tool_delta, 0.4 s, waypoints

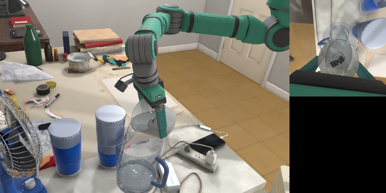R 71 519 686, 22 97 11, -44 0 90, 108. Camera 775, 4 52 85, 100 -8 0

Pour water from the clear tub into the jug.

R503500499500494500491
